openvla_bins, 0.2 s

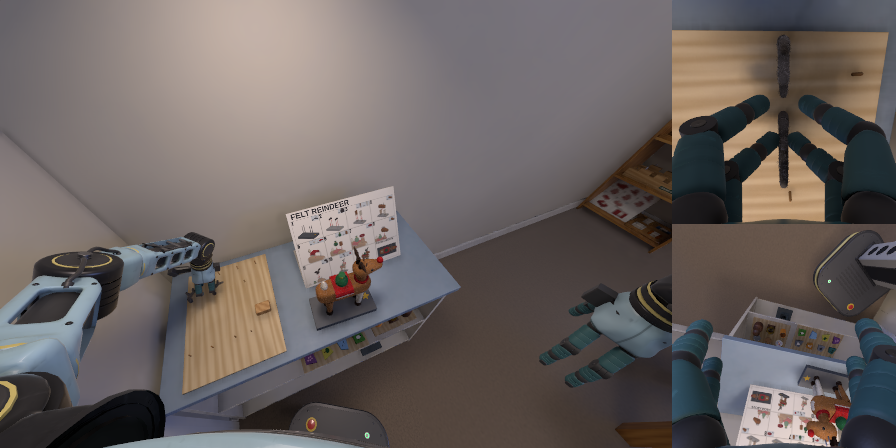R 412 203 385, 0 68 73, -80 44 -41, 112, tips 19 -66 131, 19 66 131, -19 66 131, -19 -66 131. L -456 223 792, -25 72 65, -37 -69 63, 22, tips 19 19 131, 19 -19 131, -19 -11 132, -19 11 132. Base. Camera 798, 0 -68 -73

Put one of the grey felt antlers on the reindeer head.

128 128 128 128 128 128 255 128 128 128 128 128 128 128 128 128 128 128 128 128 127 127 128 128 128 52 128 128 128 128 128 128 128 129 128 128 127 127 128 128 128
